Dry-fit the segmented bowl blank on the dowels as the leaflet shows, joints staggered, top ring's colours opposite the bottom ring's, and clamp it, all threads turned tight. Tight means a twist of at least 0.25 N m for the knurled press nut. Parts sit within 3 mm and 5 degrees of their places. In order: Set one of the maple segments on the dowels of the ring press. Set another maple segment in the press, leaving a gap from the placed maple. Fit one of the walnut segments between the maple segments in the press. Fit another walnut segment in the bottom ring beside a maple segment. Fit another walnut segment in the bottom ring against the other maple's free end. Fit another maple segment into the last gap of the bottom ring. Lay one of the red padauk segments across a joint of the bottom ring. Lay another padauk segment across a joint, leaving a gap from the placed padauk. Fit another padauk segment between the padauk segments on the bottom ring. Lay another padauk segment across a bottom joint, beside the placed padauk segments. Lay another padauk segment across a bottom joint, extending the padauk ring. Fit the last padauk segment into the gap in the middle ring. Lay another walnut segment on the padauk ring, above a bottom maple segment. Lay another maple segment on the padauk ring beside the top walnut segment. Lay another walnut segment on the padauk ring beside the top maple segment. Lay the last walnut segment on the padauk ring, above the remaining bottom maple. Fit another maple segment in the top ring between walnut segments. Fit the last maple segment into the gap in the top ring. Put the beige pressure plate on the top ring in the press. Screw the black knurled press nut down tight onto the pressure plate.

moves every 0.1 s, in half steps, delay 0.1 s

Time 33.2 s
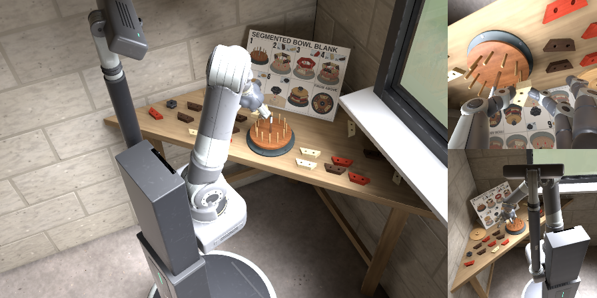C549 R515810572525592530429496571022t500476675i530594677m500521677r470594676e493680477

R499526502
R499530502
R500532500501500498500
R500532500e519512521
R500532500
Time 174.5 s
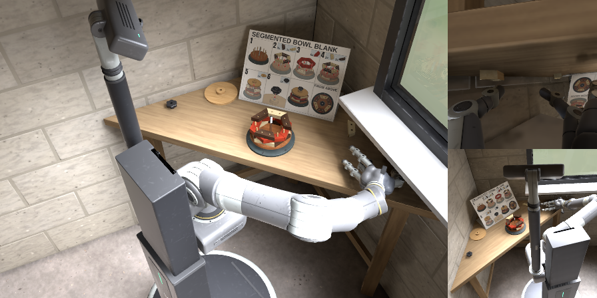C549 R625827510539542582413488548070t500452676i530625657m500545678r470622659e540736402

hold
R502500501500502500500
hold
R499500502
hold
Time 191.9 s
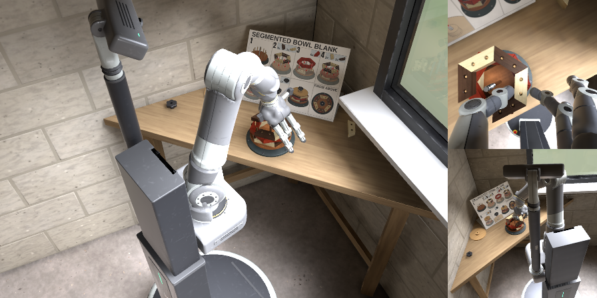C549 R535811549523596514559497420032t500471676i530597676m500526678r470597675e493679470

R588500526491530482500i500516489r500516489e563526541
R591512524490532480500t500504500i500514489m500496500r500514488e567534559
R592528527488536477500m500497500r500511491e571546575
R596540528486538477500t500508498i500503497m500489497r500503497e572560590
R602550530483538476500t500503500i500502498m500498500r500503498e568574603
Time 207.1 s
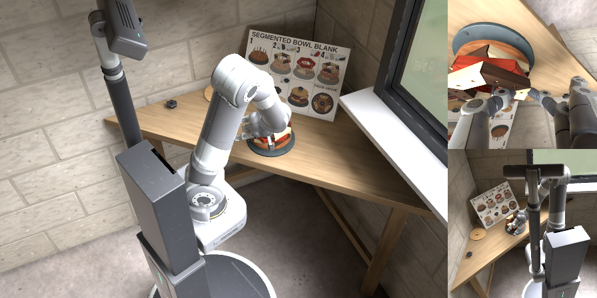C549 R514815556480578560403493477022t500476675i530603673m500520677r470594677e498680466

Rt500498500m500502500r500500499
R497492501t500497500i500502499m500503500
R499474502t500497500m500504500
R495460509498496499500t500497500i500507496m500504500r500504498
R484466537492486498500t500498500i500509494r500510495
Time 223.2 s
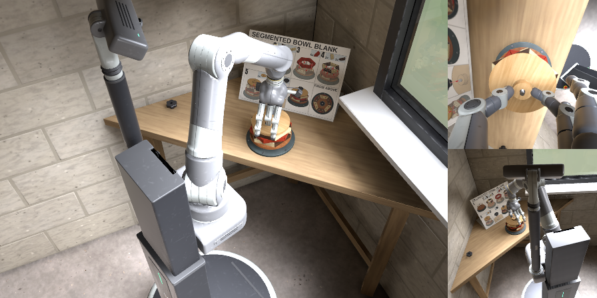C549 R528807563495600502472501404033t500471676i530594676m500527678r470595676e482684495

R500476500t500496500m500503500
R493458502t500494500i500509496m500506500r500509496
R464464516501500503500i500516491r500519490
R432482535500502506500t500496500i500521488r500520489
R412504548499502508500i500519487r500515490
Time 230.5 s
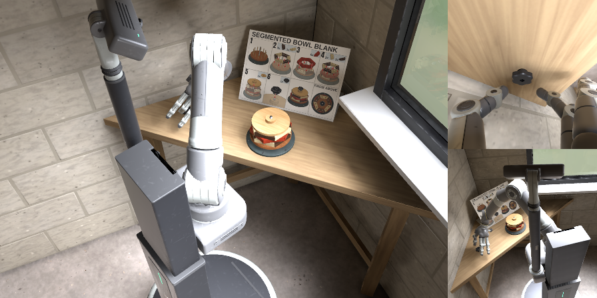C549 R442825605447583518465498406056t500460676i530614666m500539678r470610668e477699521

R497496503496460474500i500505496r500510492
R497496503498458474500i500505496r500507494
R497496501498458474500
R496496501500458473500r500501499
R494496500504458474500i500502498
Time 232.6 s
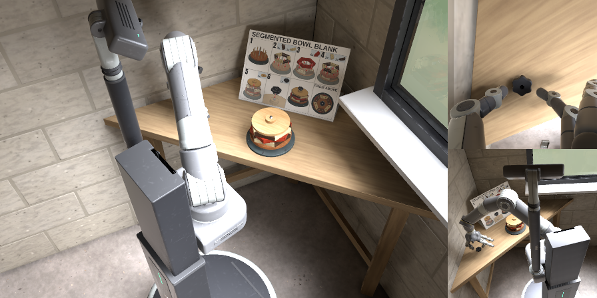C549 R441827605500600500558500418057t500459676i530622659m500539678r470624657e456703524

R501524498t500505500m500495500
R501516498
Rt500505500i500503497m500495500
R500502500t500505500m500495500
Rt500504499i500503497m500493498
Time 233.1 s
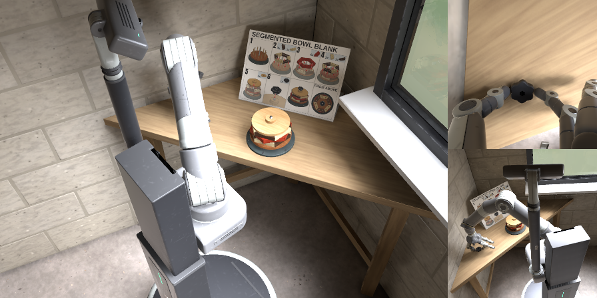C549 R441833605500600500558500418048t500463676i530621660m500534678r470624657e455705527

Rt500515496i500500499m500476492r500494505
R503496499t500525491i500497503m500461484r500493506
R503472499500498500500t500527490i500494505m500460483r500493506
R508446496500496500500t500528490i500494505m500460483r500492506
R530426484500488500500t500526491i500493505m500461484r500492506
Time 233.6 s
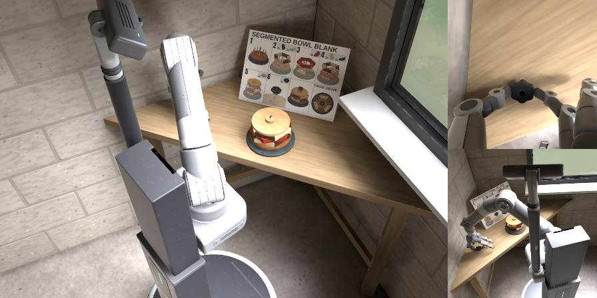C549 R441829605500600500559501419042t500466675i530616664m500531677r470618663e456704526

R557422472500478500500t500525492i500494504m500462485r500492506
R584434461500468500500i500496503r500492505
R601452452498460499500i500495503m500463485r500492505
R607462448498456499500t500524492
R609464446498456499500i500498501m500463486r500493504
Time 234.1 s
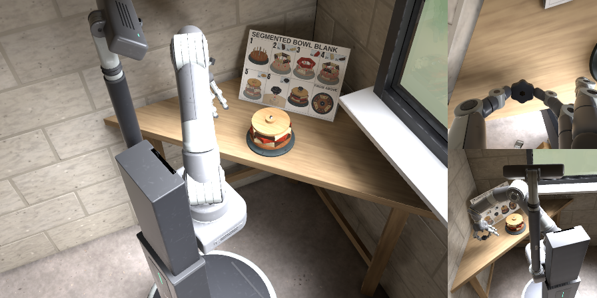C549 R462812595500600501579501439042t500466675i530607671m500531677r470606671e466692512

R609464446498456499500i500497501
R609466448498456499500i500496502
R607466448498458499500
R607466448498458499500t500524493i500495503m500464486r500498501
R606466450498458499500
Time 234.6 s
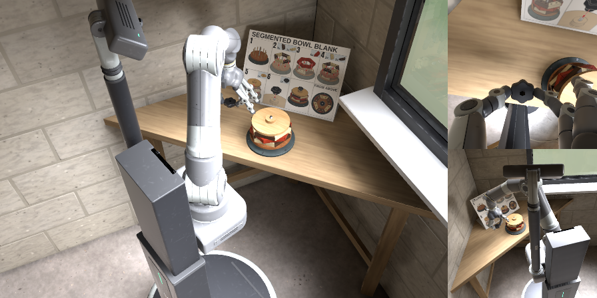C549 R492802581500600501597501476042t500466675i530602673m500531677r470600675e477684497

R604468451498460499500
R604468451498458499500
R604472451498458499500t500523493m500465487r500499500
R589492457498464499500t500522493m500466487
R570512465500472500500m500466488r500499500
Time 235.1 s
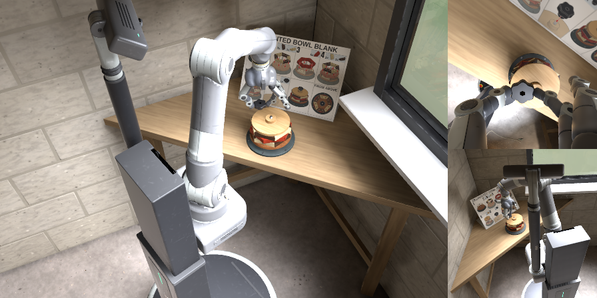C549 R521794567499600500599500516042t500466675i530598675m500532677r470598675e483681487

R540526481500484500500t500521494m500467488r500497501
R517528493499494497500
R505518497499498497500
R500504500
hold
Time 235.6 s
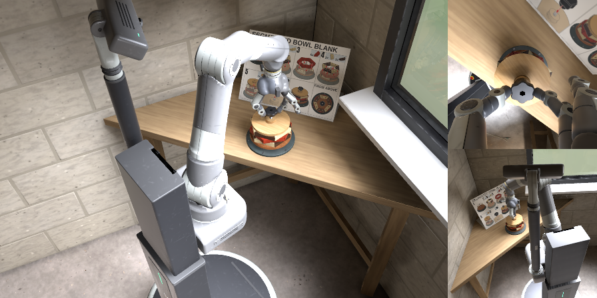C549 R528800563500600500596500527042t500466675i530598675m500532677r470595676e487682488

hold
hold
hold
R499500497
R499502496
R499504496
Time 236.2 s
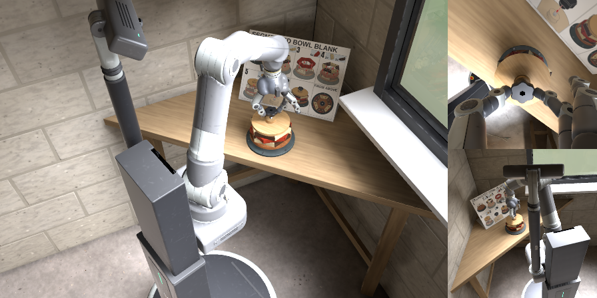C549 R528800563500600500596500527042t500466675i530598675m500532677r470595676e486682488

R501506498
R500508500
R500508500
R500508500
R500508500t500520494m500468489
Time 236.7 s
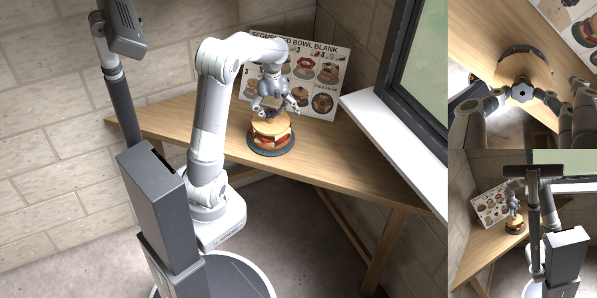C549 R528801563500600500596500527042t500466675i530598675m500532677r470595676e487682488

hold
Rm500469489
Rt500519494
hold
R498506499500506500500
R498506499500540500500
R498506499500578500500
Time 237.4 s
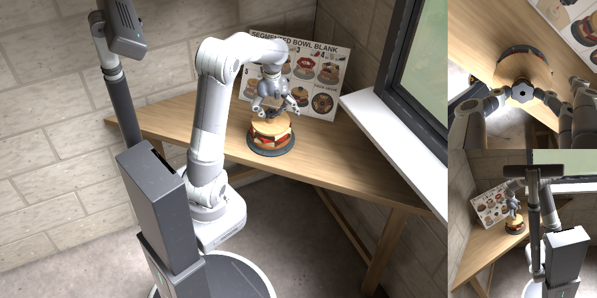C549 R528802563500600500598500521042t500467675i530598675m500532677r470595676e487682489

R498506499500596500500
R498506499500598500500
R497506501500598500500
R497506501499600502500
R499506502499602502500
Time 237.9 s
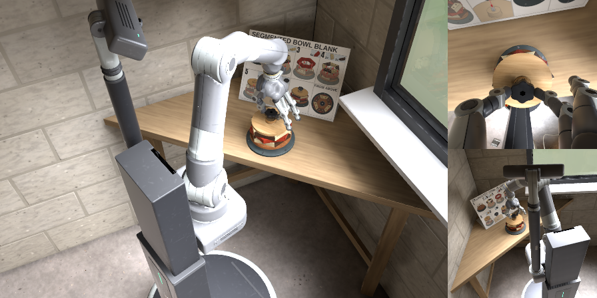C549 R528802563500600500577500436042t500467675i530598675m500532677r470595676e484682490

R499506502498602499500
R500506500498602499500
R500506500500602500500
R500506500500586500500
R500506500500546500500
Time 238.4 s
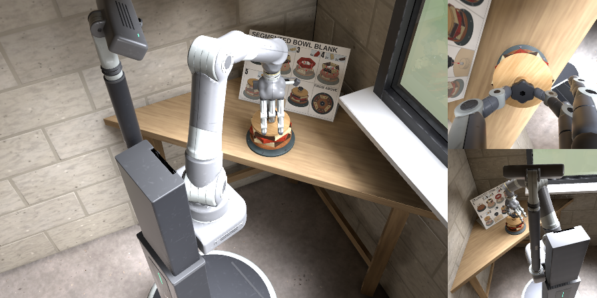C549 R528802563500600500492500400042t500466675i530598675m500532677r470595676e482682492

R500506500500514500500
hold
hold
R500502494t500512497m500480495
R503500484t500502500m500496500
R522500471t500499500m500501500
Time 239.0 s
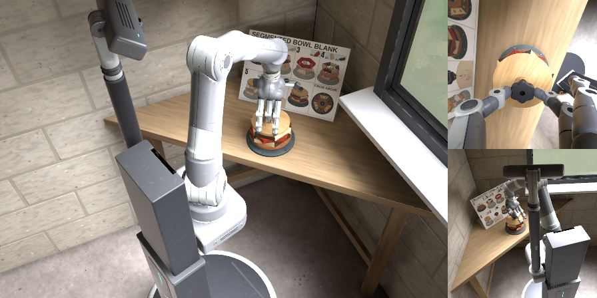C549 R528802563500600500480500402042t500466675i530598675m500531677r470595676e481682492

R539502456t500500499m500504500
R535504442t500501499m500507500
R514502437t500501499i500505497m500507500r500505497
R487500441i500514491m500506500r500516491
R468500450t500501500i500515490r500520488
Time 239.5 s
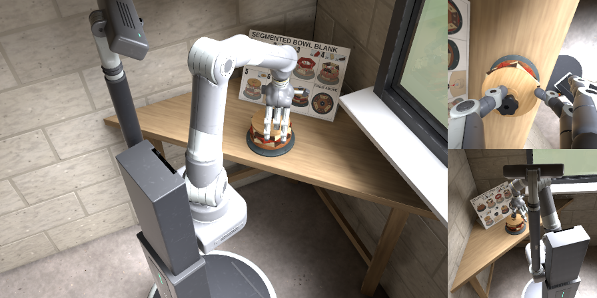C549 R534802552500600501479501402054t500458676i530599675m500535678r470595676e482681486

R450502465i500516489r500519488
R440502485i500514490r500512491
R439502512t500498500i500511492r500509493
R448502532i500506495r500506495
R466502548t500495501i500502498r500504497
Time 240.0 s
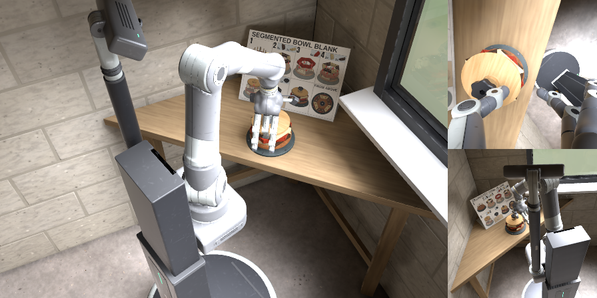C549 R522802545500600501479501402053t500463675i530622659m500539678r470619661e478678476

R484502558t500493501i500502498r500503498
R509502559t500492502
R532500552t500491501r500501499
R550500535t500493501
R558500514
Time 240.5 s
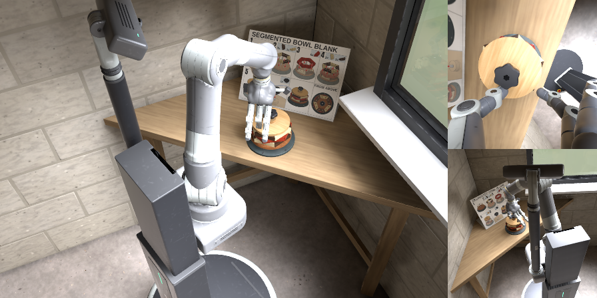C549 R520802559500600500480500402058t500458676i530622659m500539678r470624657e479680486

R557500491i500503497
R551500470t500501500r500501500
R535500455t500503500
R515500446t500505500
R490500444t500506499
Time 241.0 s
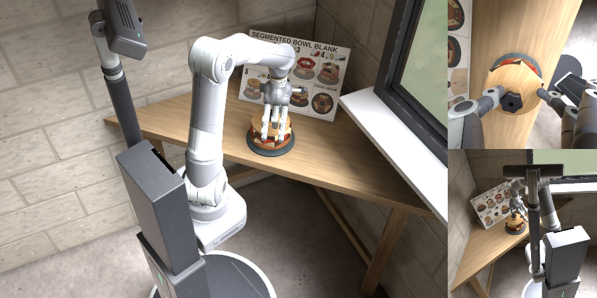C549 R534802555500600500479500402063t500452677i530622659m500539678r470625656e483681488

R469500451t500507499i500504496
R450500465t500507499
R437500486t500505499
R438502512
R448502532t500499500
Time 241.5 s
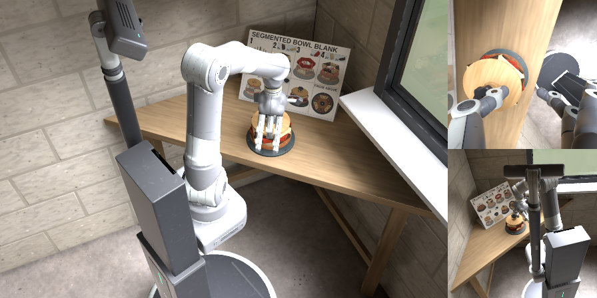C549 R526802544500600501478501402054t500462675i530622659m500539678r470625657e479678477

R466502548t500497501
R484502558t500495501
R509502559t500493501
R529502553t500491501
R550500535t500492501
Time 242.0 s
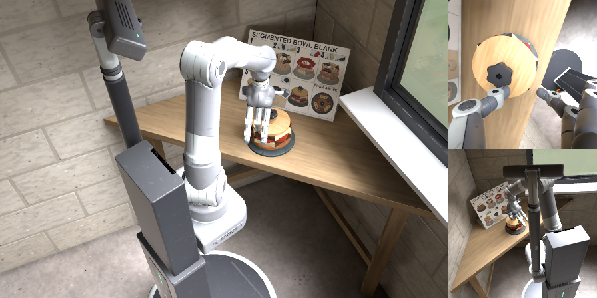C549 R518803556500600500480500402052t500463675i530622659m500539678r470625657e478679483

R562500515t500494501
R560502490
R551502472
R533500456t500502500
R516500444t500504500
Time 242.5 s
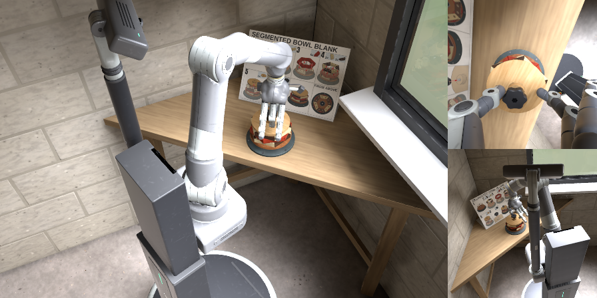C549 R532803558500600500480500402063t500453676i530622659m500539678r470625657e483682490

R491498443t500505500
R469500451t500506500
R450500467t500507499
R437500488
R437500514
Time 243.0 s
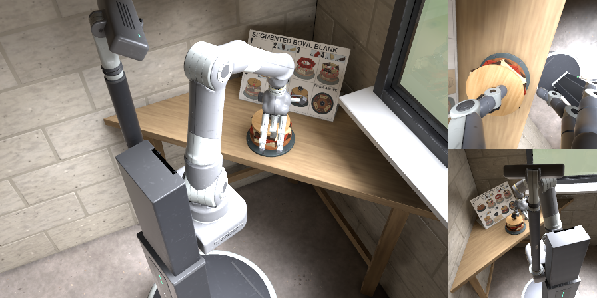C549 R529803544500600501478501402057t500459676i530622659m500539678r470625657e480678478

R448502532
R466502548t500497501
R484502558t500495501
R508502561t500493501
R531502554t500492501
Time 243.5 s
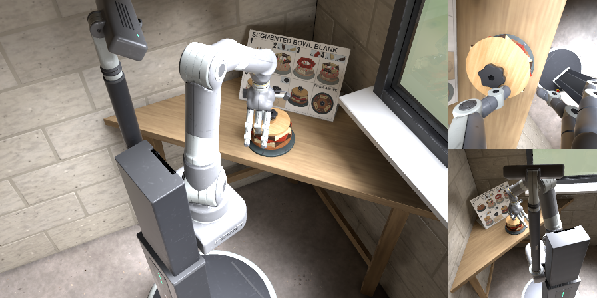C549 R517803552500600500479500402052t500464675i530622659m500539678r470625657e478679481

R549500537t500492501
R562500515t500494501
R559500491t500498500
R551500472
R533500454t500502500
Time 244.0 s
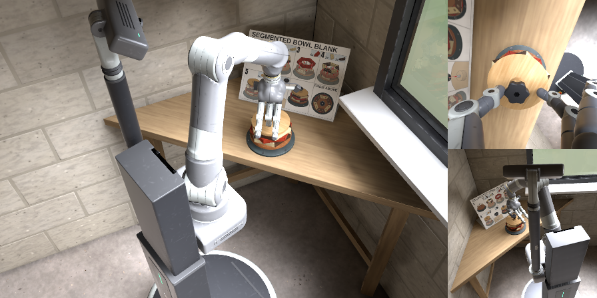C549 R529803560500600500480500402063t500453677i530622659m500539678r470625657e483682490

R516500444t500504499
R490500444t500506499
R469500451t500507499
R451500468t500507499
R438500489t500505500
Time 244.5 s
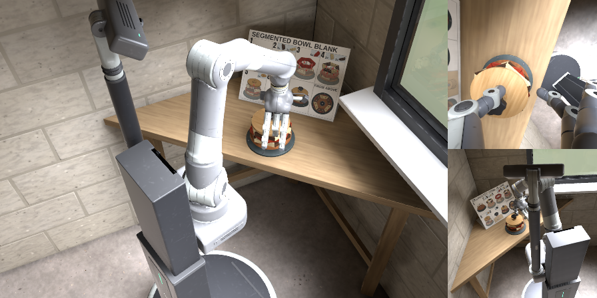C549 R532803546500600501478501402060t500456676i530622659m500539678r470625657e481679481

R439502514
R446502531
R464502547t500496501
R484502558t500495501
R508502561t500493501
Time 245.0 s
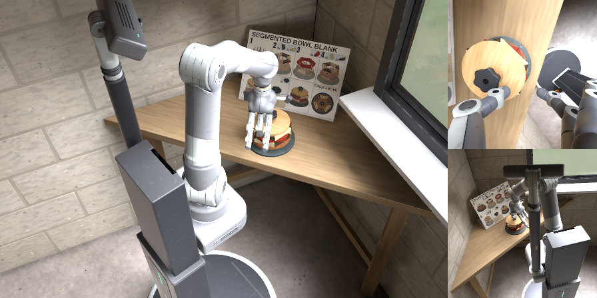C549 R518803549500600500479500402051t500464675i530622659m500539678r470625657e478678478

R531502556t500492501
R551502543t500491501
R562502530
R541502515t500497500
Rt500501500
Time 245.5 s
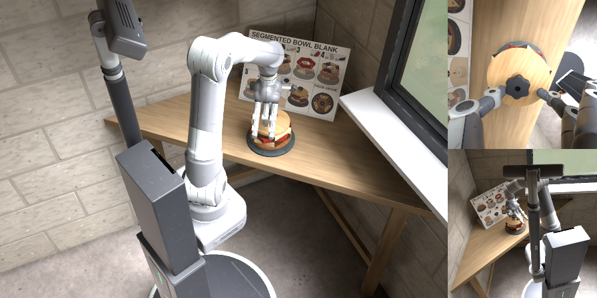C549 R526804562500600500480500402060t500456676i530622659m500539678r470625657e482682491

Rt500503500
hold
hold
hold
hold
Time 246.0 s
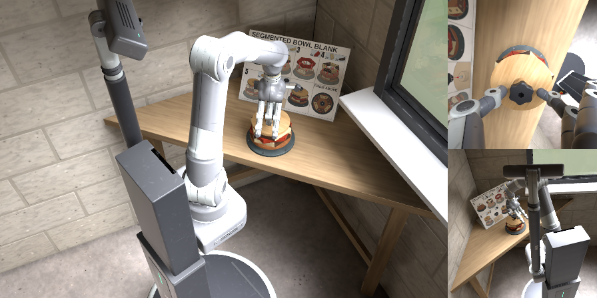C549 R528804563500600500479500402059t500457676i530622659m500539678r470625657e483683492

R499498502
R501498503500494500500
R502500501500458500500
R500500500500422500500
R500500500499406502500
R502500501500402500500
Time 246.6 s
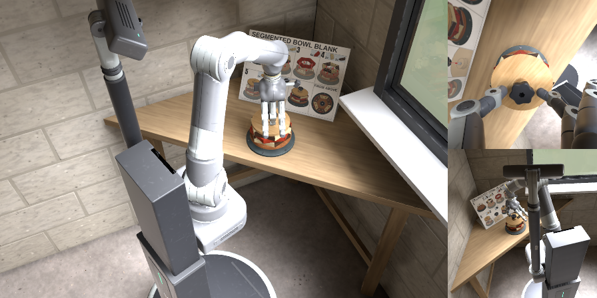C549 R528804563500600500511500401058t500458676i530622659m500539678r470625657e484683491

R502500501500402500500
R500500500500404500500
R500500500500404500500
R500500500500402500500
R500500500499402502500
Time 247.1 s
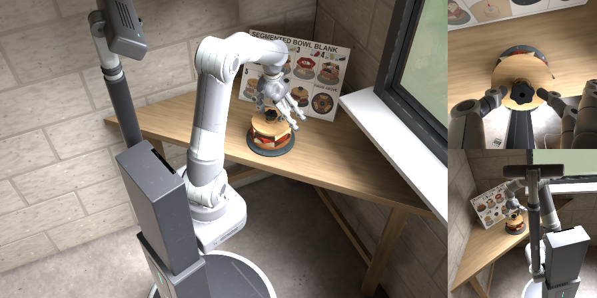C549 R528804563500600500587500450058t500458676i530622659m500539678r470625657e487683490

R500500500499404502500
R500500500500404500500
R500498500500404500500
R500498500500404500500
R502500501500402500500
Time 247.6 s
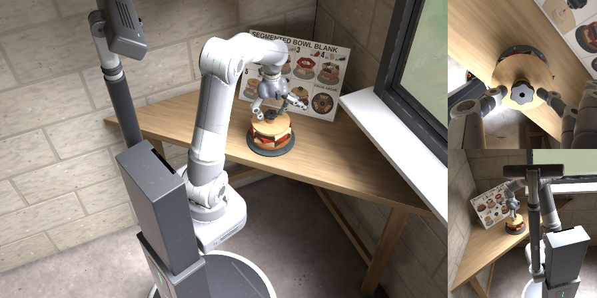C549 R528804563500600500591500541058t500458676i530622659m500539678r470625657e489683489

R500500500500402500500
R498500499500404500500
R500500500500416500500
R500500500500454500500
R500500500499488502500
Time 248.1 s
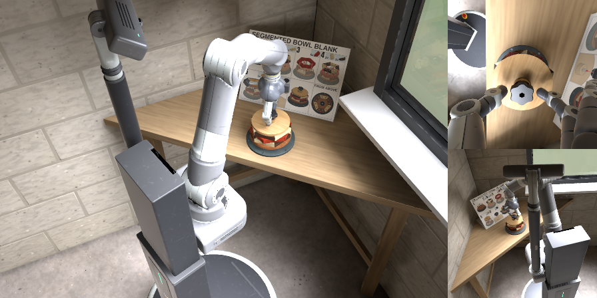C549 R528804563501600500524500597058t500458676i530622659m500539678r470625657e492683487

hold
hold
Rt500502499i500502498m500499500
Rt500509498i500501499m500488498r500498502
Rt500502499i500503497m500499500r500499500
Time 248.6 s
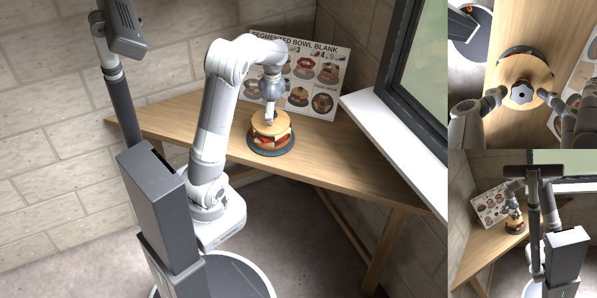C549 R528804563500600500518500598057t500459676i530622660m500539678r470625657e492683487

Rt500511498i500501499m500484497r500498502
Rt500503501i500504497m500498502r500501499
Rt500499501m500502501
Rt500507499i500502498m500489498r500501498
Rt500519495i500497503m500471490r500497502
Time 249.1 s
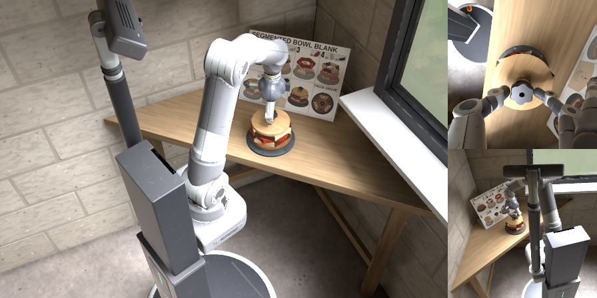C549 R528804563500600500518500598047t500463676i530623658m500533678r470623659e492683487

Rt500529490i500493506m500458482r500494505
Ri500492506r500493505
R500500500500510500500t500530489i500492506m500458481r500495504
R500498500500544500500i500492506r500496503
R500498500501572498500i500492505r500499501
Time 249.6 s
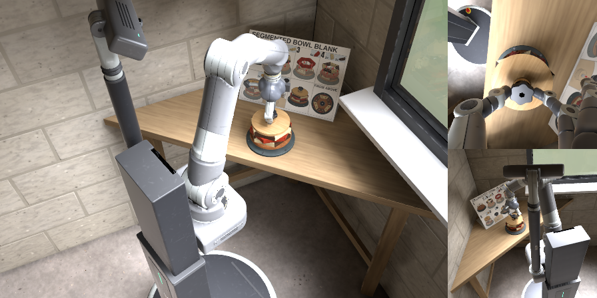C549 R528804563500600500526500597041t500466675i530614665m500530677r470609669e492683488

R500500500501582498500i500492505
R500498500500584500500i500492505r500499501
R502498501499584502500i500492505m500457481
R500498500500586500500
R500498500500584500500
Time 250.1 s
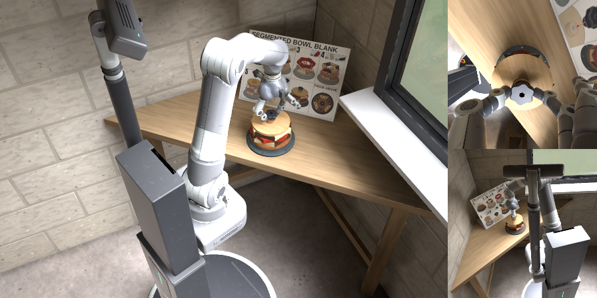C549 R528804563500600500587500549041t500466675i530602673m500530677r470607671e490683489

R500498500500584500500
R500498500500584500500
R501498498500584500500
R501498498500584500500
R500498500500584500500
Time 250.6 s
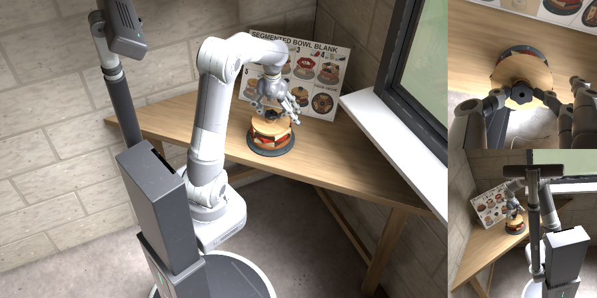C549 R528804563500600500595500469041t500466675i530600675m500530677r470606671e488683490

R500498500500584500500
R500498500500584500500
R500498500500584500500
R498498499500574500500
R500498500500540500500
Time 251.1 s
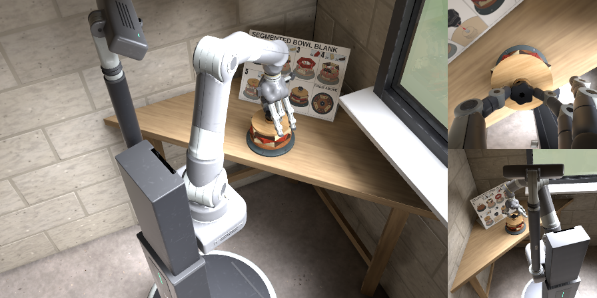C549 R528804563500600500544500410041t500466675i530600675m500530677r470606671e485683491

R500498500500512500500
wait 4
R500496500
hold
hold
Rt500519494m500471489r500501499
Rt500505499m500493498r500501500
Rt500499500m500501500
Rt500498500m500502500r500501499
